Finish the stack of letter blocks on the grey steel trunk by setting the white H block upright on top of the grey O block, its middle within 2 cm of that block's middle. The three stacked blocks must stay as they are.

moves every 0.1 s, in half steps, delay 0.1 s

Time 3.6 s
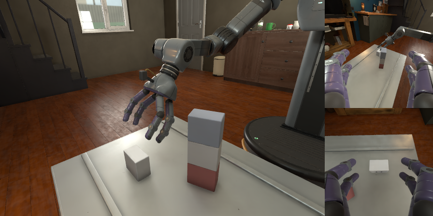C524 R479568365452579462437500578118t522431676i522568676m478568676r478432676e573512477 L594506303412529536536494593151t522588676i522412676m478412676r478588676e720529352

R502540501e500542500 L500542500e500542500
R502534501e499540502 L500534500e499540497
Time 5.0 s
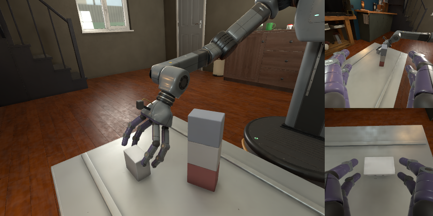C524 R474589361452579462438500578106t522437676i522563676m478563676r478437676e570517471 L594514303412529536536494593151t522588676i522412676m478412676r478588676e720539352

R493522497t500506500i500488500m500488500r500512500e496488480
R496508498t500501500i500499500m500499500r500501500e497494492
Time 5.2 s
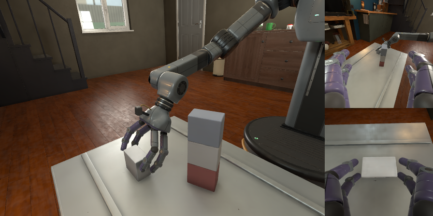C524 R473592361451579462438500578106t522437676i522562676m478562676r478438676e570515467 L594514303412529536536494593151t522588676i522412676m478412676r478588676e720539352

R501502498t500505500i500493500m500493500r500507500e499500497
R500500500500502500500t500498500i500506500m500506500r500495500
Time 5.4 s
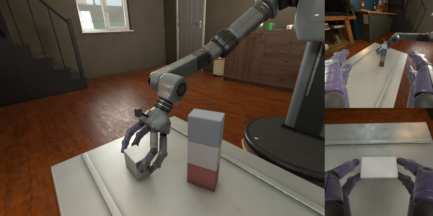C524 R473593360452579461438500578098t522440676i522557676m478557676r478443676e570514466 L594514303412529536536494593151t522588676i522412676m478412676r478588676e720539352

hold
hold
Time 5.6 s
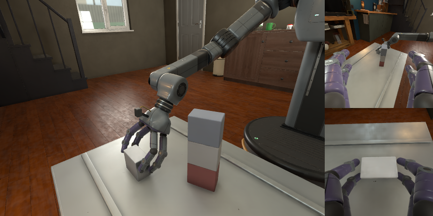C524 R473593360451579462438500579099t522440676i522558676m478558676r478442676e570514466 L594514303412529536536494593151t522588676i522412676m478412676r478588676e720539352

Rt500506500i500496500m500496500r500504500
Rt500515500i500489500m500489500r500511500
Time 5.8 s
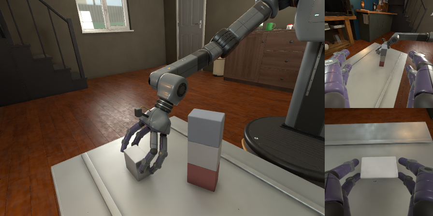C524 R473593360451579462438500579103t522439676i522561676m478561676r478440676e570514466 L594514303412529536536494593151t522588676i522412676m478412676r478588676e720539352

Rt500513500i500489500m500489500r500511500
Ri500489500m500489500r500510500
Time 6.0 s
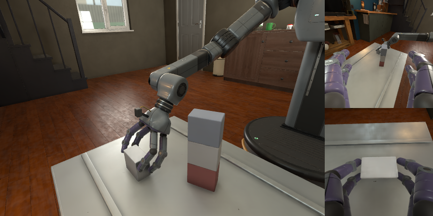C524 R473593360451579462438500579086t522449676i522554676m478554676r478447676e570514466 L594514303412529536536494593151t522588676i522412676m478412676r478588676e720539352

Rt500491500i500500499m500500499r500505500
Rt500502499i500496499m500496499r500504499
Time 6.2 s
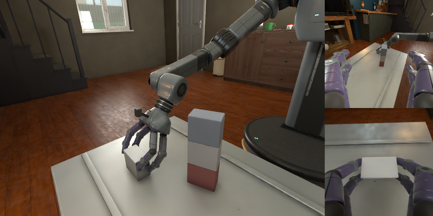C524 R473593360451579462438500579081t522451676i522551676m478551676r478451676e570514466 L594514303412529536536494593151t522588676i522412676m478412676r478588676e720539352

Rt500512498i500485498m500485498r500516498
Rt500522497i500473496m500473496r500526495
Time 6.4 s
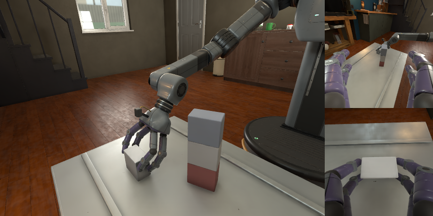C524 R473593360451579462438500579082t522449676i522551676m478551676r478451676e570514466 L594514303412529536536494593151t522588676i522412676m478412676r478588676e720539352

Rt500520497i500470495m500470495r500530494
hold
Rt500518497i500472495m500472495r500528495
hold
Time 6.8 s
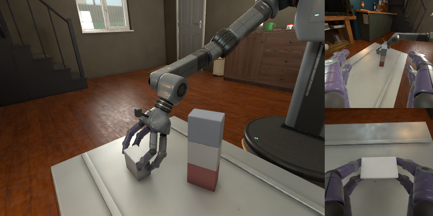C524 R473593360451579462438500579078t522452676i522549676m478549676r478452676e570514466 L594514303412529536536494593151t522588676i522412676m478412676r478588676e720539352

Ri500474496m500474496r500527495
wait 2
Rt500517498r500526496
hold
R499498502i500475496
hold
R500498500
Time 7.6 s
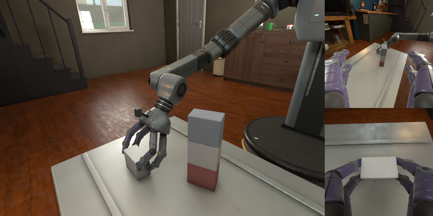C524 R473593361451579462438500579078t522452676i522549676m478549676r478452676e570514466 L594514303412529536536494593151t522588676i522412676m478412676r478588676e720539352

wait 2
R500478500
R500454500
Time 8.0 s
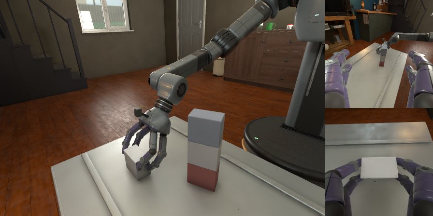C524 R473593360451579462438500579078t522452676i522549676m478549676r478452676e570514466 L594514303412529536536494593151t522588676i522412676m478412676r478588676e720539352

R503428499500496500500
R504410500500494500500
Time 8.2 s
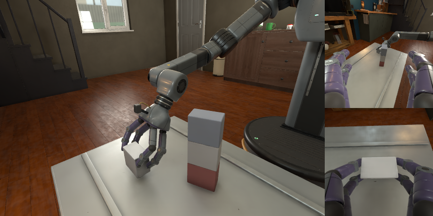C524 R473588360451579462438500579078t522452676i522549676m478549676r478452676e569514468 L594514303412529537536494593151t522588676i522412676m478412676r478588676e720539352

R510398498500490500500 L501500503
R514394498501488498500
